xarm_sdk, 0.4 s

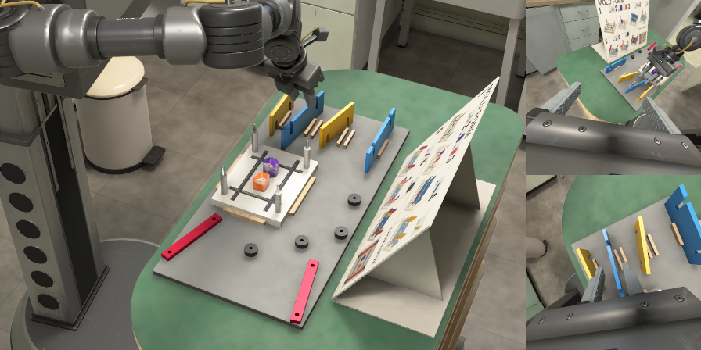R 489 101 105, 13 34 -93, 93 -36 0, 33. L 511 371 294, 43 -68 -59, -85 -53 0, 110. Base. Camera 821 -1314 1246, -21 70 -68, 96 28 -1
right.set_servo_cartesian([488.8, 101.3, 105.1, -179.9, -21.4, 68.9])
right.set_gripper_position(252)
left.set_servo_cartesian([510.7, 370.7, 294.0, -179.9, -53.9, -57.8])
left.set_gripper_position(850)
base.move(0.0, 0.0, 0.0)

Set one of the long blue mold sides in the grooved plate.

right.set_servo_cartesian([489.7, 106.5, 97.9, -179.7, -21.8, 71.8])
left.set_servo_cartesian([510.4, 370.3, 294.6, -179.9, -53.9, -57.9])
base.move(0.1, 0.0, 0.0)
